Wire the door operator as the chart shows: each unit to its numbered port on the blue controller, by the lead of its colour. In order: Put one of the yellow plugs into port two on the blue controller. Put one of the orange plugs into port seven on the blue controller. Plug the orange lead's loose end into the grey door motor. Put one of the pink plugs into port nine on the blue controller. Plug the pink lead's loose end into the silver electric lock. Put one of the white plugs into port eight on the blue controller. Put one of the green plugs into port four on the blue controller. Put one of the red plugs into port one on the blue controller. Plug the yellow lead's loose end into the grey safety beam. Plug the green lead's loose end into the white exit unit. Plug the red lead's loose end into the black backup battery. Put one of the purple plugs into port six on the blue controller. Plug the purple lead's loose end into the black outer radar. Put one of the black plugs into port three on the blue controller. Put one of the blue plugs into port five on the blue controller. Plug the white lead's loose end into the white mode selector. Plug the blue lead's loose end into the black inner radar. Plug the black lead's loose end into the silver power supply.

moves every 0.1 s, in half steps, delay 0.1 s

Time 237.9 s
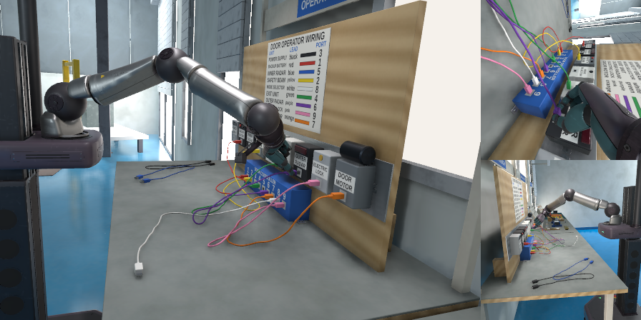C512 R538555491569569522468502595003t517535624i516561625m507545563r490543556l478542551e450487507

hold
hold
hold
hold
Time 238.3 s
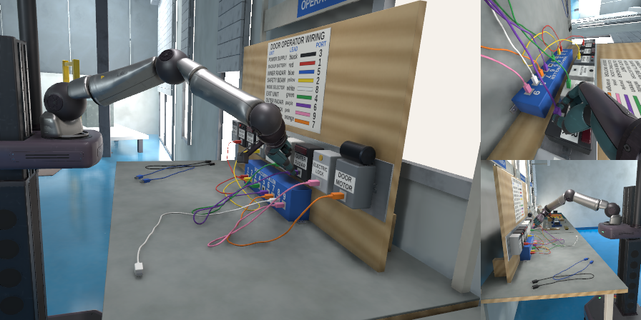C512 R539555492569569522468501595003t517535624i516561625m507545563r490543556l478542551e450487507

R508498502500500496500t500519493i503481492
R513498502500498496500t502530486i506470485m500499501r500500501l500500501
R517498502500498496500t503534483i507467482
R523498504t502534483
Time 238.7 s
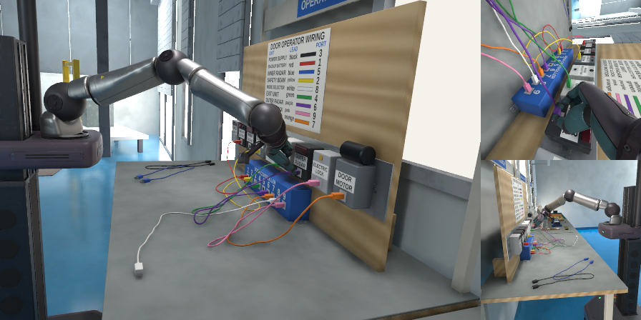C512 R539555492569568522468502595001t517536623i516560624m507545563r490543557l478542551e451488506

R525498504i507467482r500500499
R528498505t503534483i507467483m500501499l501500499
hold
hold
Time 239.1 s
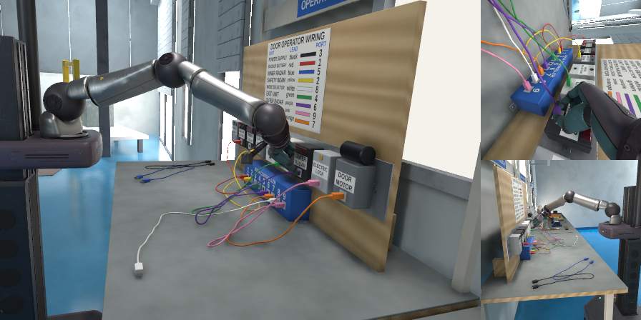C512 R541555492569569523467502594001t518538623i516561625m507545563r490543556l478542551e451490505

hold
hold
R503500501
R490500499
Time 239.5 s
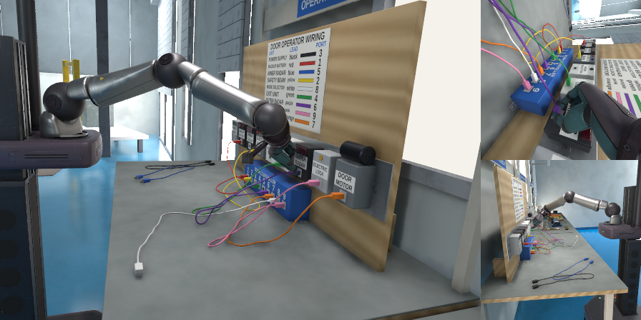C512 R541555492569568523467502594001t519538623i515562625m507545562r490543556l478542551e451490505

R487500498
hold
hold
hold
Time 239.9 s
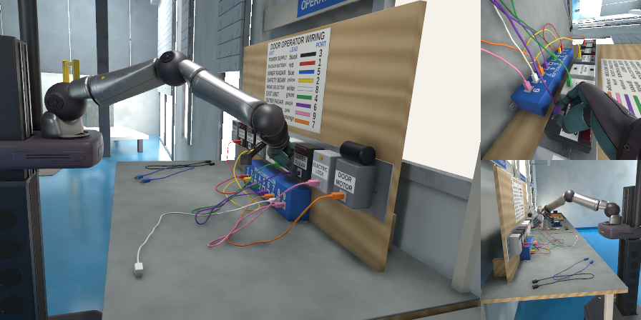C512 R540555492570568523467502595001t517537623i515562625m507545562r490543556l478542551e451488506

hold
Rt501518493i503481493
Rt501500500i500499500
Rt500498500i500502500
Rt500496500i500504500
Rt500491500i500507500m500500502r500499502l500499501
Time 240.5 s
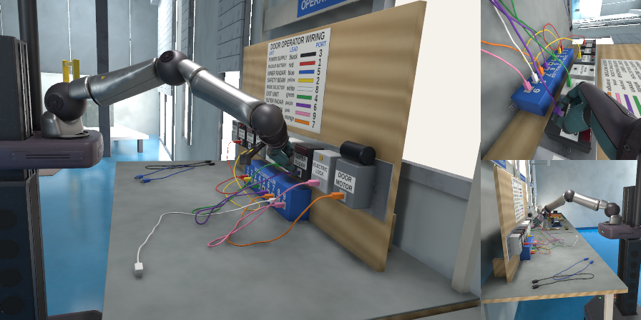C512 R540555491570568523468502595006t517535624i515565625m507545562r490543556l478542551e451488506

Rt499490500i500507499m500497504r500497503l500498505
Rt498493501i500502500m500498507r500498506l500499504
Ri500499500m499498508r500499504l501498504
R483490498m499500506l501499504
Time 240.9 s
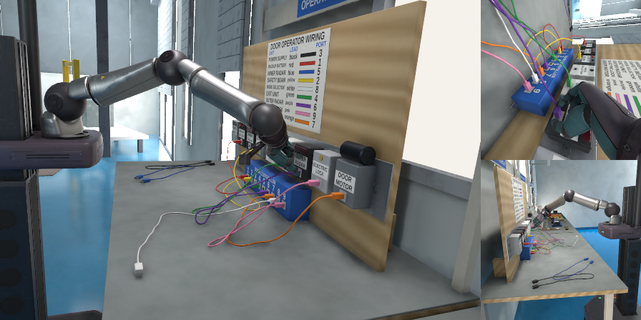C512 R540555491570568522468502595016t516525624i515570625m507543570r490540561l478540555e451488506

R456476495m500500502r500500502l501499504
R423462497497500504500m500501502r500500502
R391454505498500508500r500500502
R370456521496500514500r500500502
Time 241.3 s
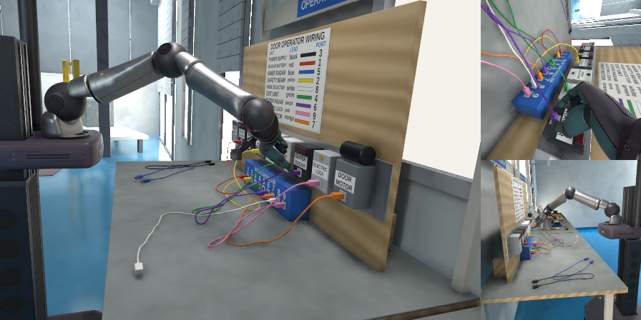C512 R530550491569569522468503595016t515525625i515569625m506543573r490540564l479539559e447479511

R361460538497502515500m500500501r500500502
R357470556495500516500r500500502
R359480571495500516500
R368490587496500518500e428428585
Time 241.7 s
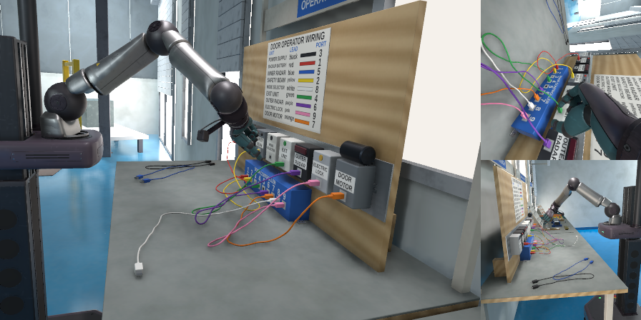C512 R507545498564575519469502595016t515525625i515569625m506543574r490540566l479539559e437463523

R381500603496500518500
R398514618496500518500
R419526630496500518500
R443540637496500518500
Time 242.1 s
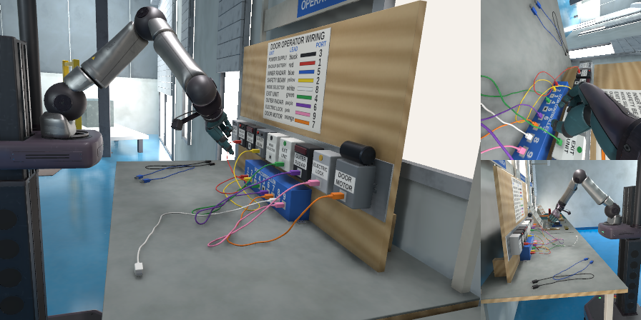C512 R489547517557581517469501595016t515525625i515569625m506543574r490540566l479539559e425453537

R472554639495502516500
R499568635495502516500
R522580627495502516500e513546568
R541588612497500515500e534566561
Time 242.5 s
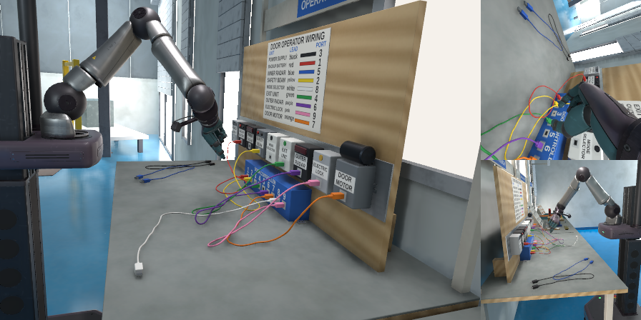C512 R487558539549586514470501595016t515525625i515569625m506543574r490540566l479539559e421455548

R555596595497500515500
R559596573498500513500
R558588550499502510500
R543566529
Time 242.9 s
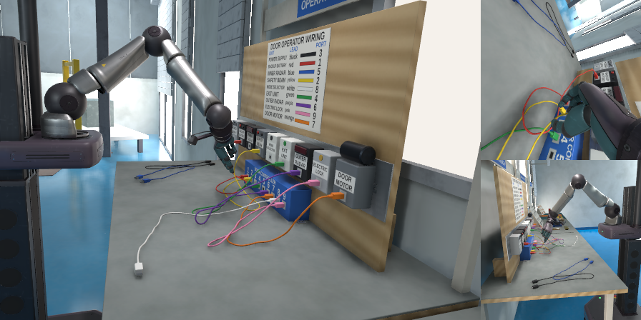C512 R496574553541590513470500595016t515525625i515569625m506543574r490540566l479539559e430469556

R526538513
hold
hold
hold
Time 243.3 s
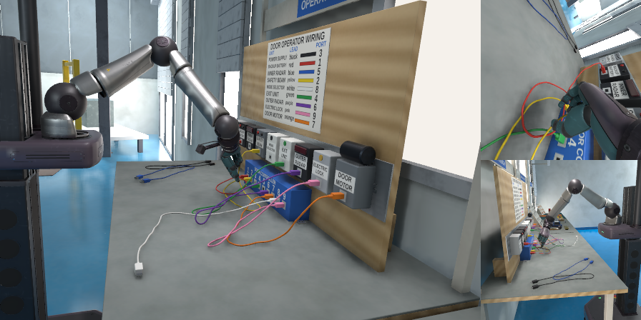C512 R500579555540591512470500596016t515525625i515569625m506543574r490540566l479539559e433473556

hold
hold
R500498496
hold
R500498496
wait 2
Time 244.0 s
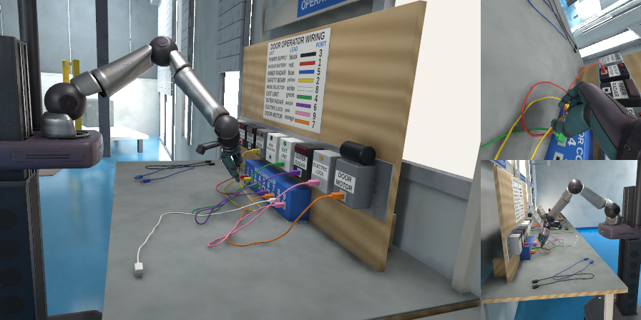C512 R500579555541591513470500596016t515525625i515569625m506543574r490540566l479539559e433473556

R499524498t500506500i500496500
R499550498
R497566499t500506500i500495500
R497562499t500504500i500495500
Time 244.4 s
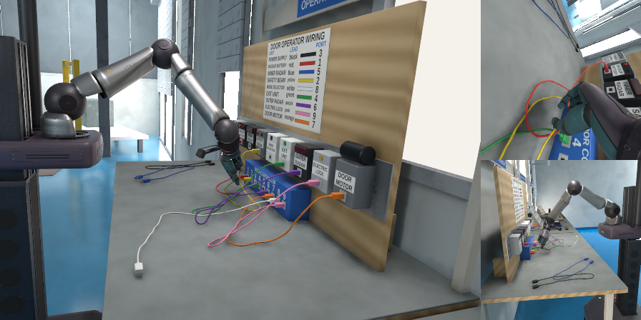C512 R500585555540591512470500595009t515531625i515565625m506543574r490540566l479539559e435477556

R496548497t500502500i500499500
R494534497t500509498i501492498m500501499r500500499
R476518497t499500500i500498500m500501501r499500500
R454508496m500500501r500500501
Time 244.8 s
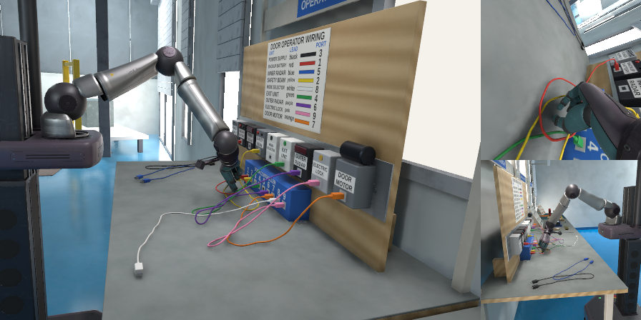C512 R499592555541591513470500596000t515537624i516559625m506544573r490540566l479539559e438481556

R438502495r500500501l500500501
R430500493
R428500494e479480516
R428500494
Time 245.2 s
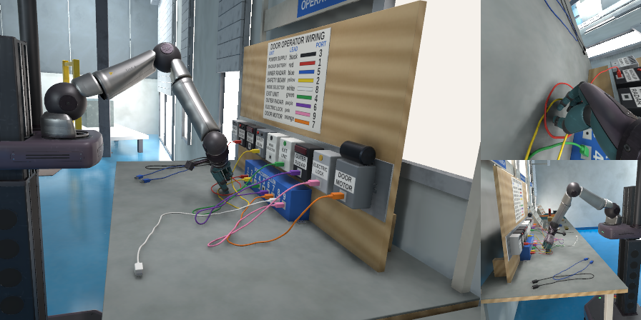C512 R488592554541590513471500596004t514533625i515560625m506543575r490540566l479539560e435477557

R433500503
R437500510i500501500
R438500516
R437500519
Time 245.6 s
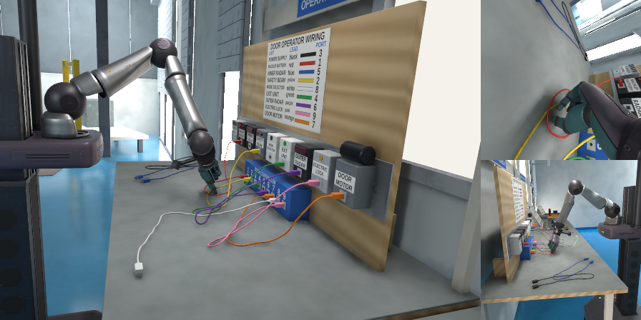C512 R478592555541590513471500596005t514533625i515561625m506543575r490540567l479539560e431473560

R438500520
R440500519t501500499
R441500521
R441500521t501500500
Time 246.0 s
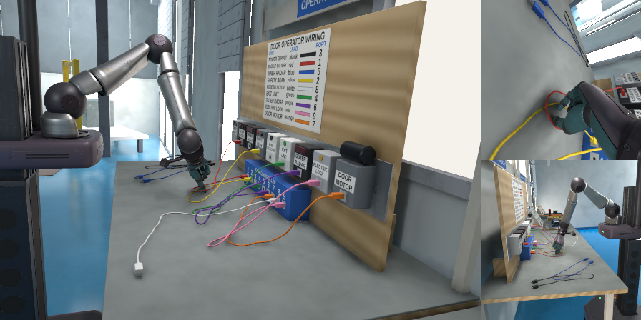C512 R468592559541590512471500596004t515533624i516560625m506543575r490540567l479539560e427470562

R440500519i500501501
R440500519
R440500519t500503499i500497499r500500499l500500499
R444498519t500509498i501492498m500500497r500500497l500500498
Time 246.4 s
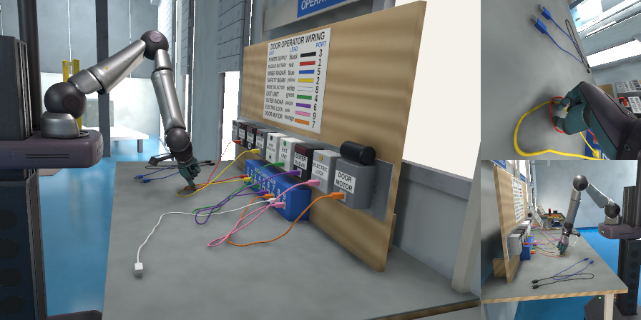C512 R458592563541590512470500596003t515533624i516559625m506543574r490540566l479539560e422467564

R467488511t501506499i501495499l501500497e476486511
R491472500t500497501i499504501m500500501r500500501l500500501
R506442494
R504430495
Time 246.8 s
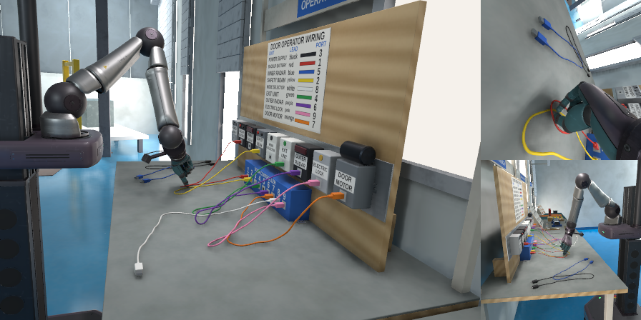C512 R455588564541591513470500595001t515535624i516559625m506543574r490540566l478539559e418463564

R501446497
Ri500501500
hold
hold
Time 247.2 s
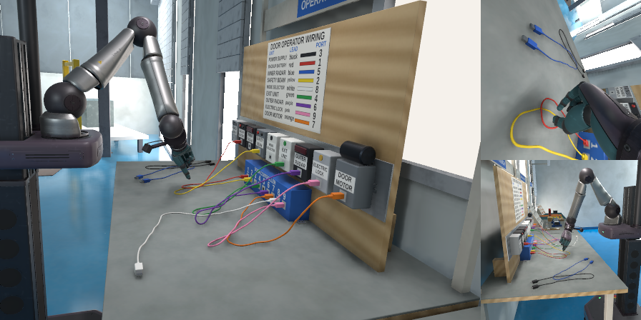C512 R455582564541591512470500596004t515533625i516560625m506543575r490540566l478539560e414458562

hold
hold
R486484524501498497500t500498500i499502500
R475472555503496496500t500492500i499508500
R461460590502490492500
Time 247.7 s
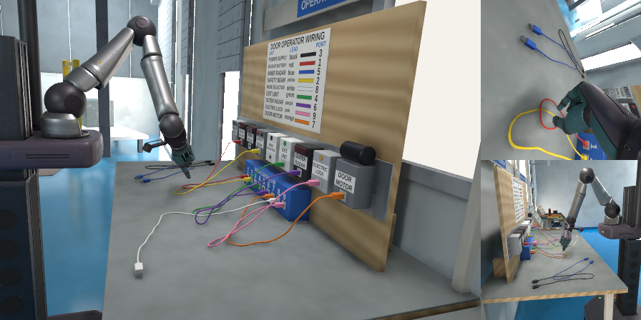C512 R454580567541590513469500595008t515530625i515563625m507543575r490540566l478539560e410456562

R455458614503486489500
R454460633506482485500i500502500e414466513
R459464644507482484500e423478518
R469470650507480484500e436490524
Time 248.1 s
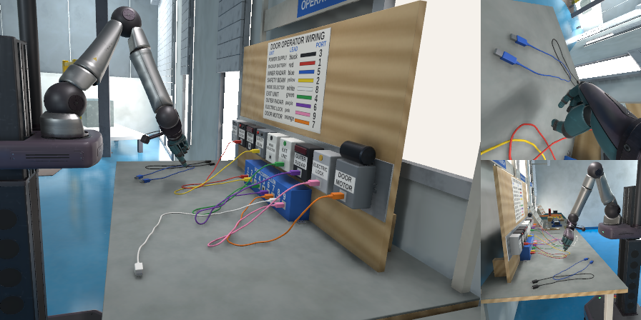C512 R447573588546587519461500592016t515525625i515568625m507543575r490540566l478539560e397450564

R478476654507480484500
R491482653509480484500
R503488654510480485500
R516492653510480485500
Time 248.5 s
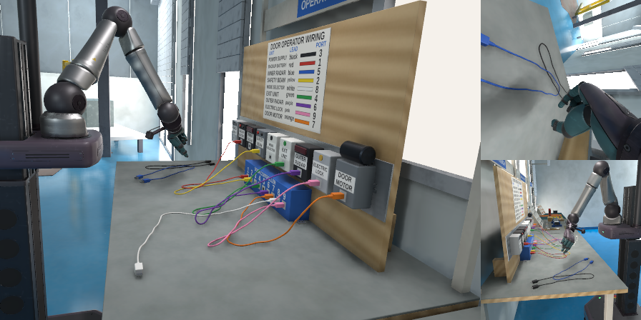C512 R445570615551581528451501587016t515525625i515568625m507543575r490540566l478539560e391451569

R530498653510480485500e505552554
R544506649510480485500e517566559
R553514645512480484500e529578561
R563522634513480486500e541586557
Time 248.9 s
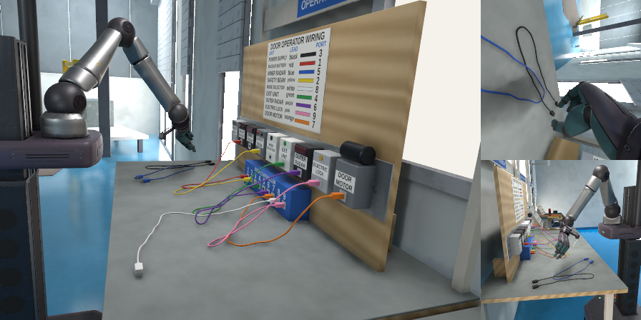C512 R452571641553576538441501581016t515525625i515568625m507543575r490540566l478539560e393460578

R571530621511482487500
R572536597510486490500
R564538574509488491500
R544528542
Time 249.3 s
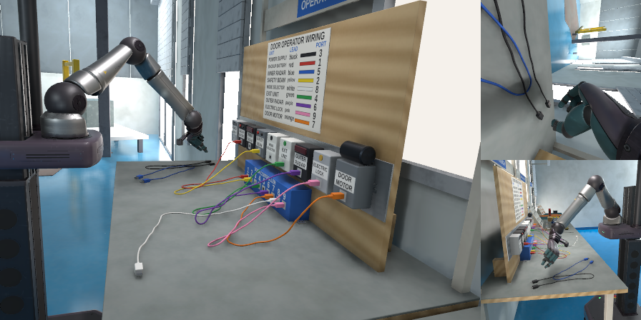C512 R463576660554570547434500575016t515525625i515568625m507543575r490540566l478539560e401475586

hold
hold
hold
R501498497
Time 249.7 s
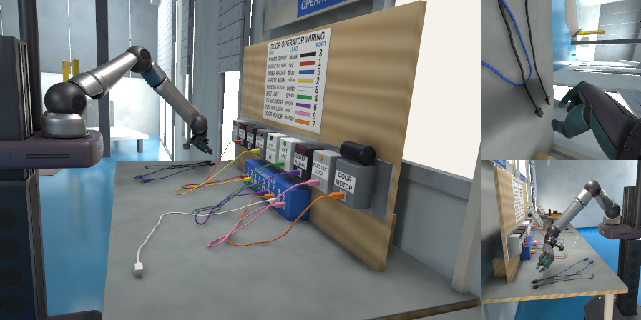C512 R466578662554568549433500574016t515525625i515568625m507543575r490540566l478539560e403479587

hold
R506512503
R515540515500502500500
R522562522
R522568522500504500500
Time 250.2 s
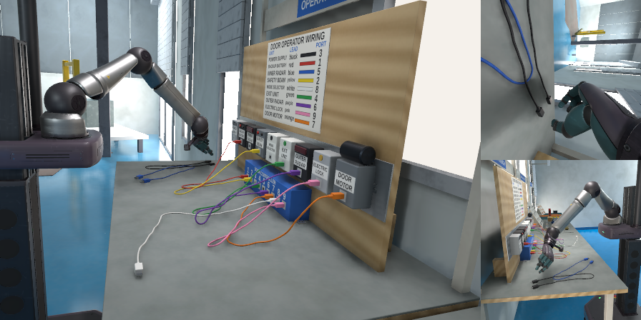C512 R468581664554569548433500575016t515525625i515568625m507543575r490540566l478539560e405484588

R518556515
R509542509
R504526503
hold
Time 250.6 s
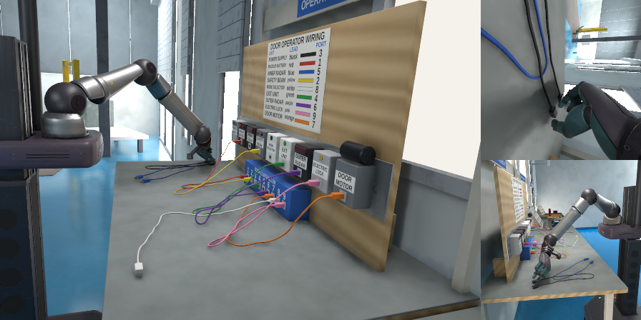C512 R471591667555569547435500576016t515525625i515568625m507543575r490540566l478539560e408492590

R499504498
hold
hold
hold
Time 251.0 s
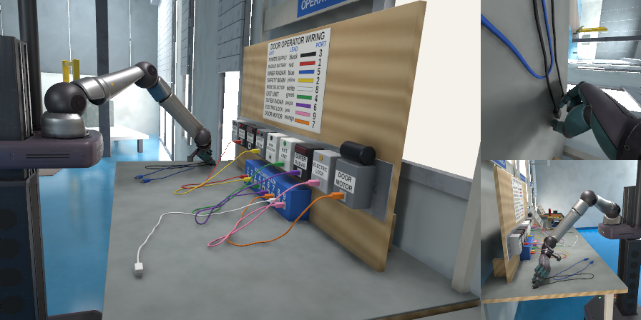C512 R471592667555569547435500576016t515525625i515568625m507543575r490540566l478539560e408493590

hold
R498496496
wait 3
Rt500506500i500495500
hold
Rt500506500i500495500
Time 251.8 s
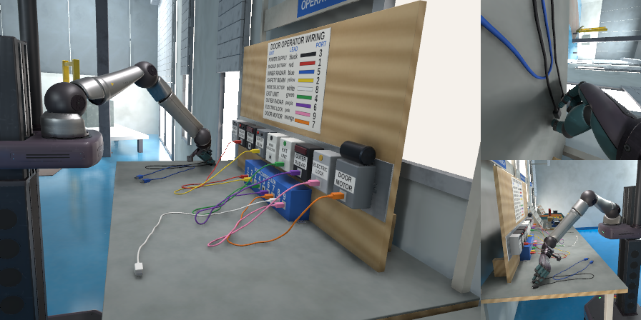C512 R471592667555569547435500576012t515528625i515566625m507543575r490540566l478539560e408493590

Rt500505500i500495500
Rt500505500i500495500
Rt500505500i501495500
Rt501503499i501496499m500500499
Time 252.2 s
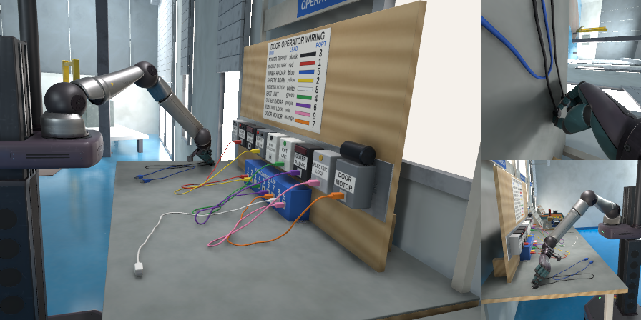C512 R471592667555569547435500576005t515533625i515561626m507543575r490540566l478539560e408492590

Rt501510496i502490496m500500497r500500498l501501498
Rt502516494i503484494r500500497
Rt502517494i503484494m500500497r500500497l501500497
Ri502484494m500500497r500500497l501500497
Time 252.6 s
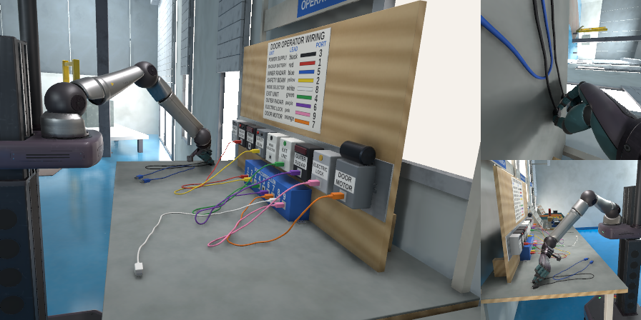C512 R471592667555569547435500576003t515534624i517560625m507543572r490540564l479540558e408492590

Rm500500497r500500497
Rm500500497r500500497l500500498
Rm500500497r500500497l500500498
hold
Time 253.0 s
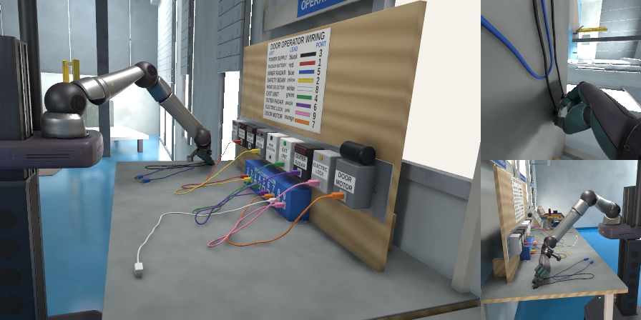C512 R471592667555569547435500576003t515534624i516560625m507544568r490540561l479539555e408493590

Rm500500497r500501497l500501498
hold
R485488490m500500497l500501498
R464468476500502500500
R442450452500504500500m500501498r499501499l500501499
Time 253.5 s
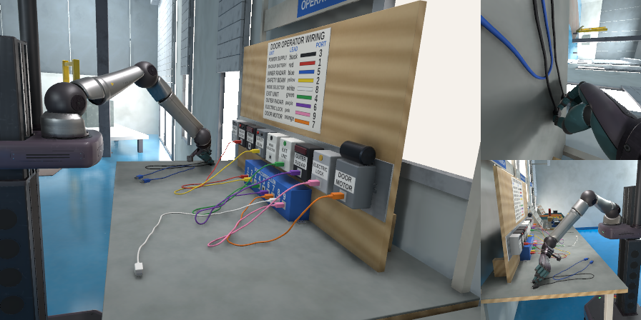C512 R470592666555569547435500576003t515534624i516560625m507544564r490541557l478541552e407490590

R426440424500508500500
R422442397500510500500e440398474
R422448376500512500500r500502499e440402469
R429456363500512500500
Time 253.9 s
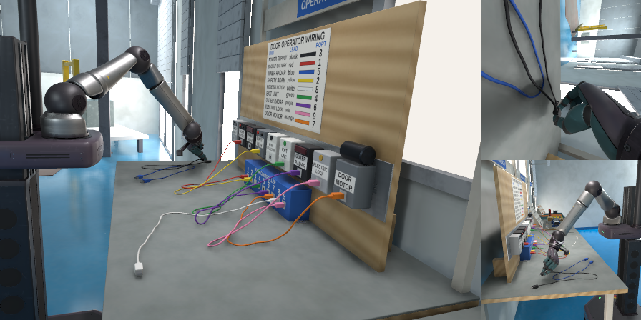C512 R458582654557568545438500578003t515534624i516560625m507545563r490542557l478542551e398473586

R436462355500514500500
R445466350500514500500
R452472346500514500500
R460476344498512501500
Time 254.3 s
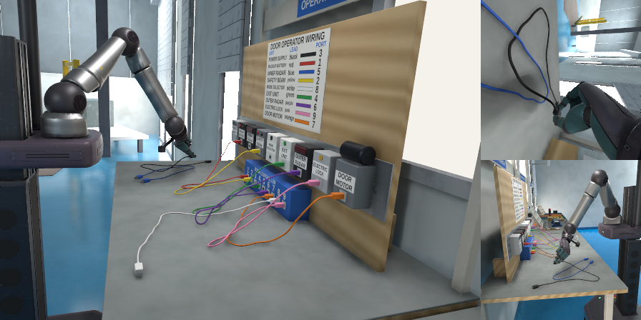C512 R448576630561568541444500583003t515534624i516560625m507545563r490543556l478542551e392460579

R469478341498512501500e497460461
R480480340498514501500
R489484339500514500500
R501488337500514500500
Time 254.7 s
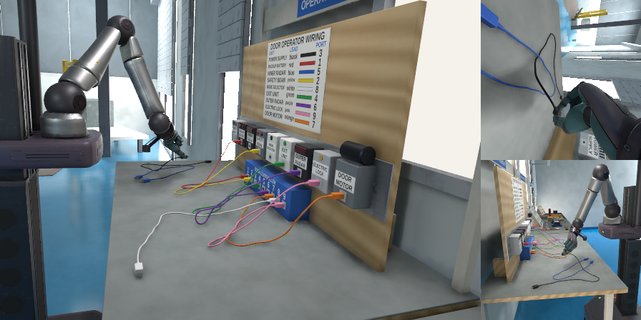C512 R443572604563568536450500587003t515534624i516560625m507545563r490543556l478542551e393454572

R514490339500514500500
R528492340500514500500e572510469
R545494345500514500500e583520468
R562498352498512501500e593530465
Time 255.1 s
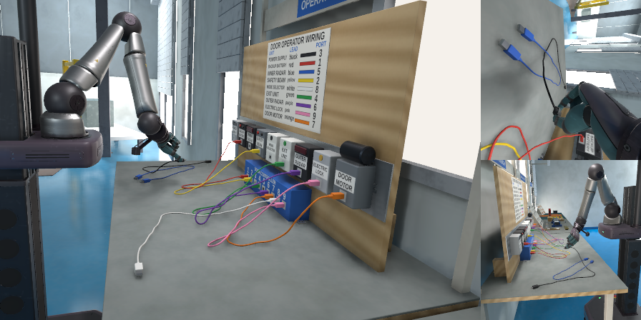C512 R446571578566568531457500590003t515534624i516560625m507545563r490543556l478542551e404455567

R578500361498512501500e597534460
R597504373498512501500e596540458
R613510390500514500500e591546459
R627516411500514500500e582550462
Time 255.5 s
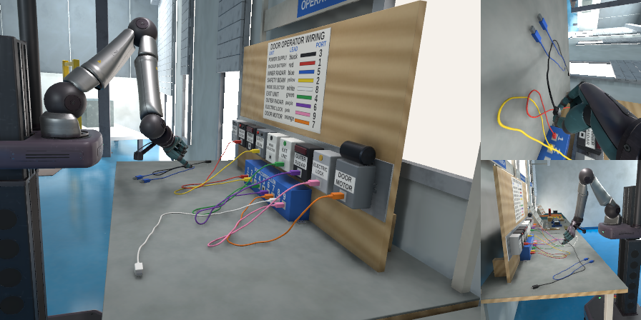C512 R459571555568568526464500593003t516534624i516560625m507545563r490543556l478542551e420461560

R641520436500512500500e572554469
R646526467500508500500
R649530500
R642536534
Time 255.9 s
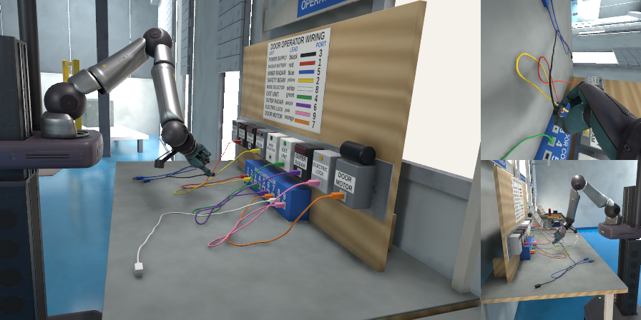C512 R483575545569569523469500595003t516534624i516560625m507545563r490543556l478542551e431470555

R629538559499502498500
R608536575
R585530579
R556522565e507536521
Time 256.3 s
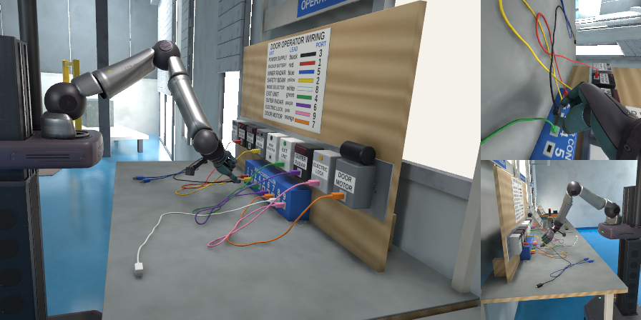C512 R504581554569569522470500595003t516534624i516560625m507545563r490543556l478542551e436479557

R529512541e502524517
hold
hold
hold
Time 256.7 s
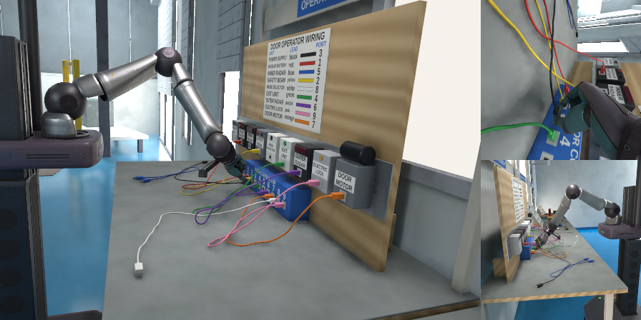C512 R510584561569569522470500595003t516534624i516560625m507545563r490543556l478542551e436481559

hold
R500498500
R505498502502498499500
R510498501
R513500502
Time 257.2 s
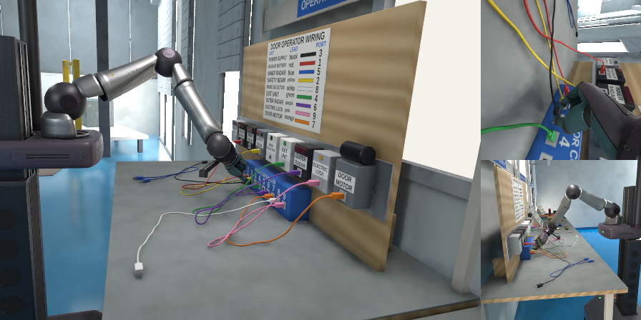C512 R510584561570568522470500595003t516534624i516560625m507545563r490543556l478542551e436482559

R513498502
R514498504
R511498503
hold
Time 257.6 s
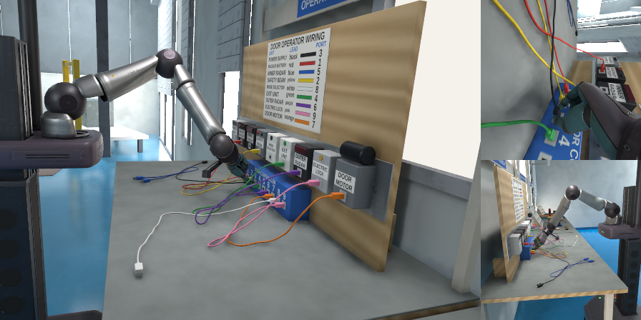C512 R512584562569568523469500595003t516535624i516560625m507545563r490543556l478542551e437483558

hold
hold
R508500498499496498500
R513500495500492496500t502525490i505475489m500500501
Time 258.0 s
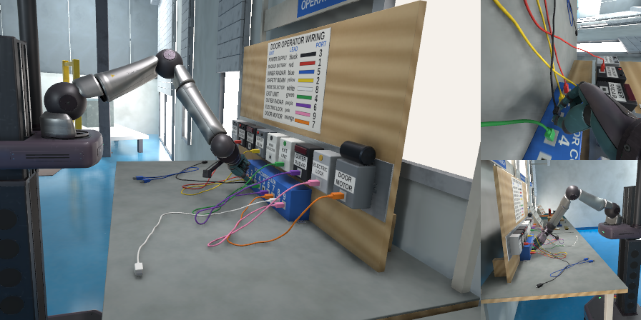C512 R513584562569568523469500595003t516535624i516560625m507545563r490543556l478542551e437483558

R518500495500492496500t503534483i507466482
R522498495t503535482i507466481
R525498495m500500499
R525496495i507465481
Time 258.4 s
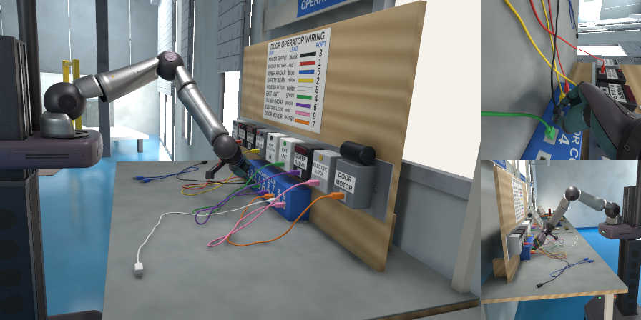C512 R514584562569567526465500594001t517537623i516561625m507545563r490543556l478542551e439485557

R523498496
hold
hold
hold
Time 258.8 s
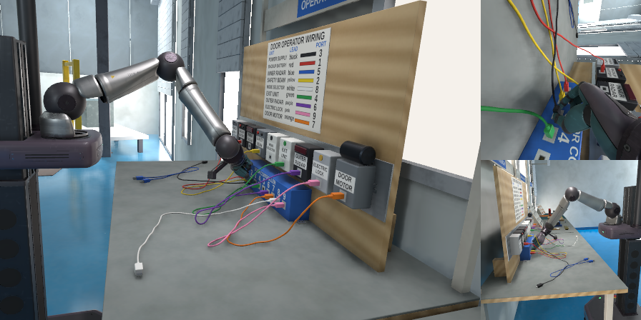C512 R515584562569568526465500593000t518538623i516562625m507545563r490543556l478542551e439485557

R502498495
R491498496
R489498497
R491498496
hold
